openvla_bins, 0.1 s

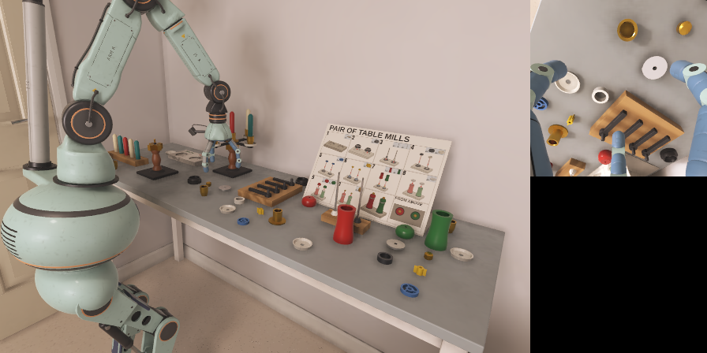R -165 -46 1150, -2 94 33, 52 -27 81, 119, tips 0 -68 146, 59 34 147, -58 33 147. Base. Camera 475, 3 -94 -33

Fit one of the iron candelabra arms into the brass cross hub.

131 129 128 128 129 128 184 128 129 128 126 127 128 130 126 128 128 128 128
